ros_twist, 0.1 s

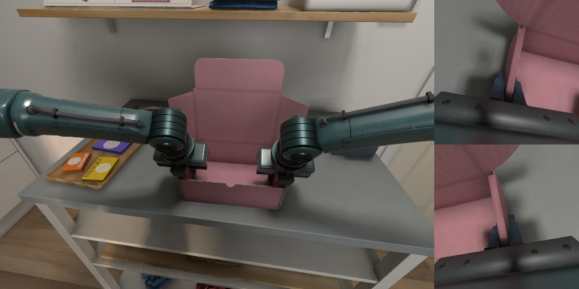R 510 -82 845, 49 1 -87, 3 -100 0, 9. L 499 138 851, 49 1 -87, 3 -100 1, 9. Base. Head 8 36. Camera 114 13 1218, 80 11 -59, 14 -99 0

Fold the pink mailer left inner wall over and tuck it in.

right_twist: {linear: {x: 0.000, y: 0.000, z: 0.000}, angular: {x: 0.00, y: 0.00, z: 0.00}}
right_gripper: {position: 0.007}
left_twist: {linear: {x: -0.001, y: -0.004, z: -0.062}, angular: {x: 0.00, y: 0.00, z: 0.00}}
left_gripper: {position: 0.007}
cmd_vel: {linear: {x: 0.000, y: 0.000}, angular: {z: 0.00}}
head: {pan: 0.00, tilt: 0.00}
